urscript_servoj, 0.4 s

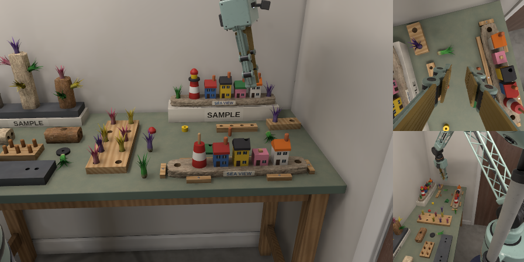R joints 0 40 93 -19 44 83, 885 -71 233, 9 -22 -97, -94 -35 0, 31. Torso joints 144. Base. Camera 55 -567 544, 67 58 -46, 66 -76 -1
servoj([-0.0050, 0.6898, 1.6199, -0.3261, 0.7707, 1.4442])
rq_move(210)
set_torso([0.144])
set_base([0.000, 0.000, 0.0000])

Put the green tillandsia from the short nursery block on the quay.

servoj([0.0284, 0.6724, 1.7077, -0.3536, 0.5251, 0.8937])
set_base([0.000, 0.000, -0.0002])
